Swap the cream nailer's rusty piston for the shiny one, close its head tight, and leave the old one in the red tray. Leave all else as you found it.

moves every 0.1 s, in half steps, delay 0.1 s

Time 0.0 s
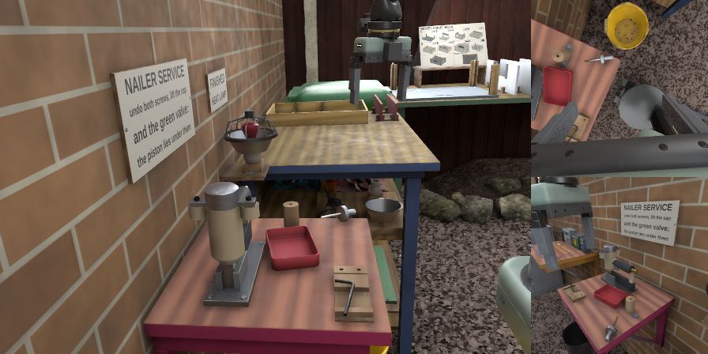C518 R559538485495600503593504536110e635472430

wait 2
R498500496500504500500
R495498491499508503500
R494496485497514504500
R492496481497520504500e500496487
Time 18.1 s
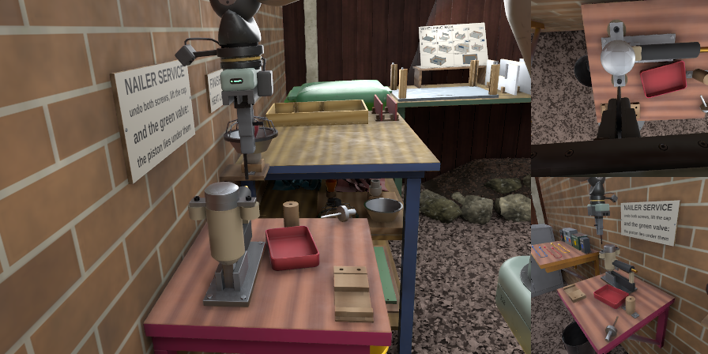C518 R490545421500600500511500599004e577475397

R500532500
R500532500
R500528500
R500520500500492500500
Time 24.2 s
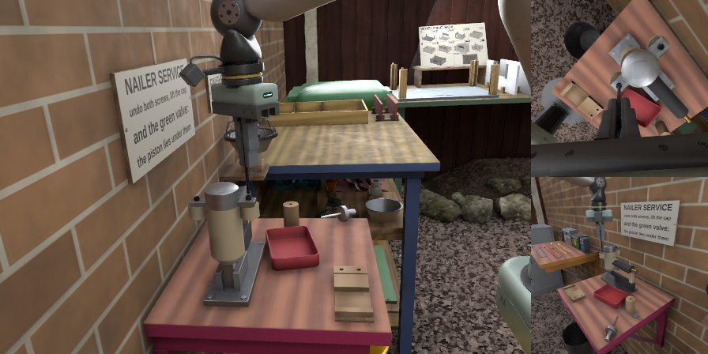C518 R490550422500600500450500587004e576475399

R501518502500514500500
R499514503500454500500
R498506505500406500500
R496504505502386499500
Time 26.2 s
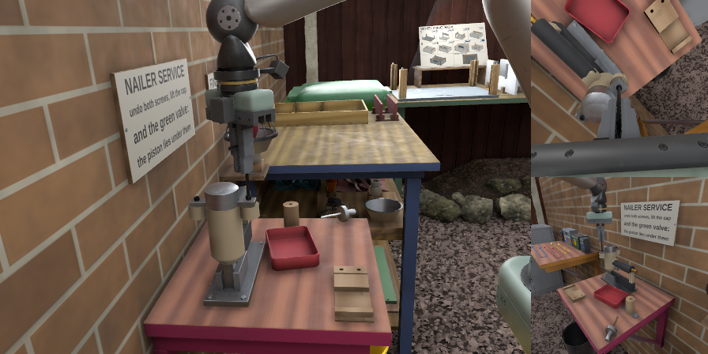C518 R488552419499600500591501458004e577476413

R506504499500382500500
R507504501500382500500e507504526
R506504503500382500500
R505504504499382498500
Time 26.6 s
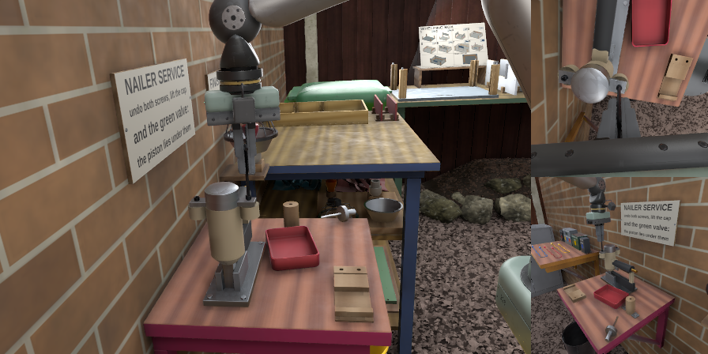C518 R489552419499600500594501534004e579476418

R505502504502390499500
R504494503500430500500
R501484502500482500500
R499484498500544500500
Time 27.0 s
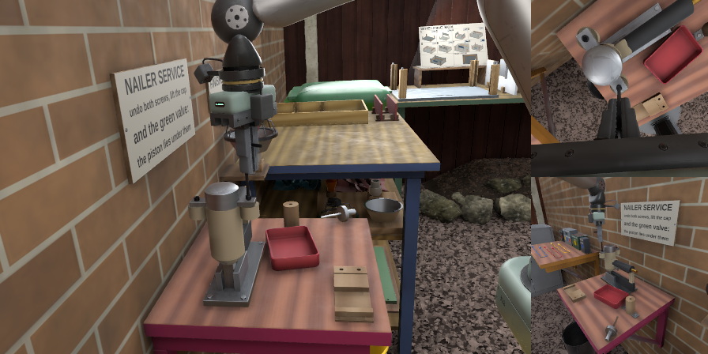C518 R490551420500600499556501583004e579476420

R495494496500594500500
R494502497500612500500
R493502499500616500500
R495498498500616500500
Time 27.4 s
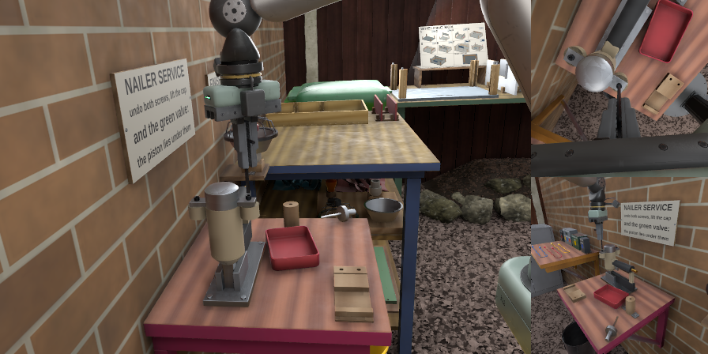C518 R489550419500600500596500528004e578476416

R494498501500616500500
R495500503500616500500
R495500503500616500500
R496500505500618500500
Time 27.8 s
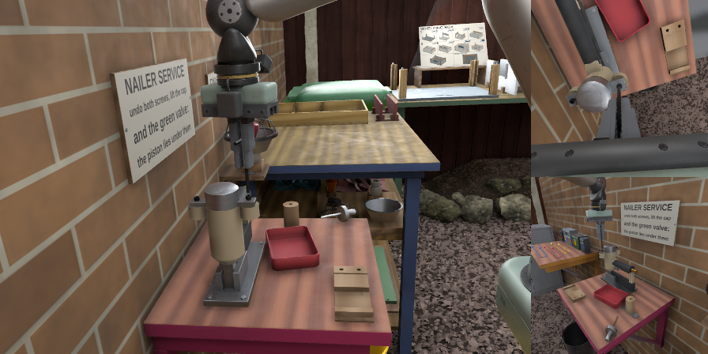C518 R488550420499600500575500434004e577476412

R497500506500618500500
R498500505500616500500
R500500504500616500500
R501500506500616500500
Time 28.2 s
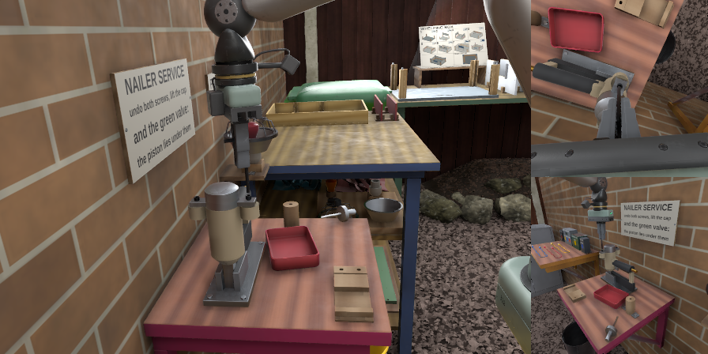C518 R487550421499600500506500400004e576476409

R501500506500616500500
R503500505500616500500
R505500504500616500500
R506500503498618501500
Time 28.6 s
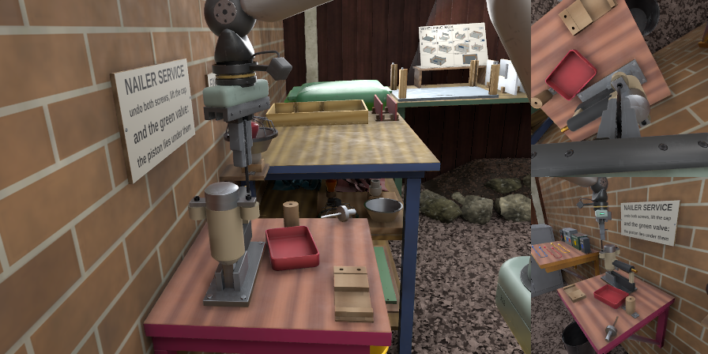C518 R488550422500600501426500433004e576476406

R505500502500618500500
R505500502500616500500
R504502500500616500500
R506500499500616500500
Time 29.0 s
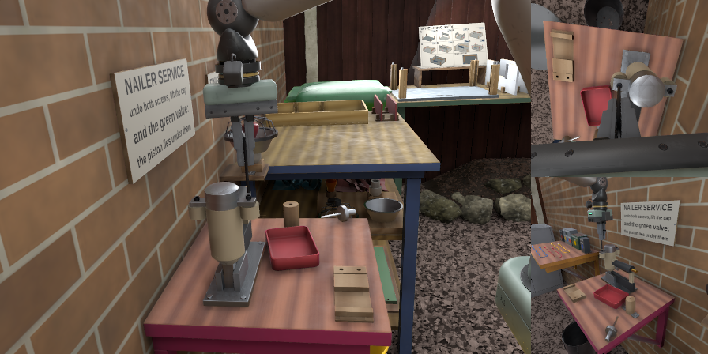C518 R489550423500600500401500516004e576475403

R505500497500616500500
R504500495500616500500
R503500494500608500500
R503500496500568500500
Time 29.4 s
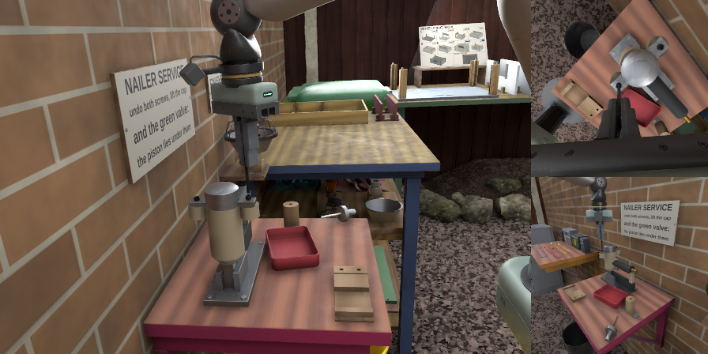C518 R490550422500600500450500586004e576475399

hold
R500500500
R499500498500500500500
R500500500
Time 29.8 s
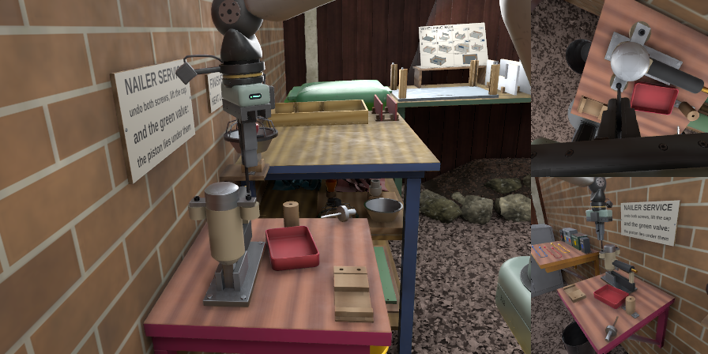C518 R490550421500600500468500595004e576475399

R500502500
R500510500
R500518500500492500500
R499514503500450500500
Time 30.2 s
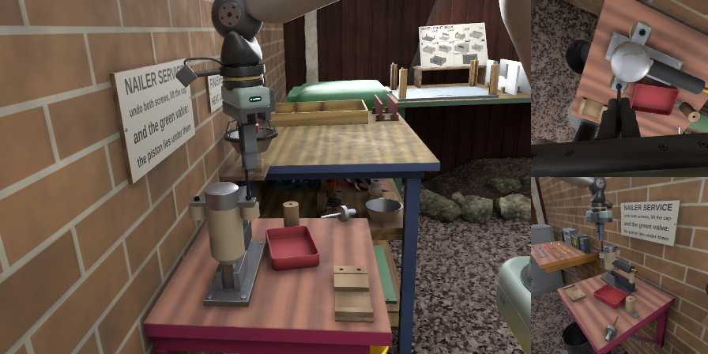C518 R490552421500600500465500594004e576475399

R498506505500406500500
R496504505502388499500
R496504505502384499500
R495504503500382500500
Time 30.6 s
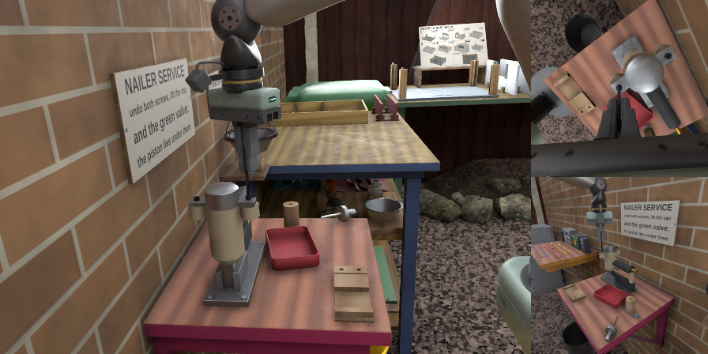C518 R489552422500600500405500531004e576475402

R495504503499382498500e497502524
R494504501502382499500
R495504498500382500500
R495506498500382500500
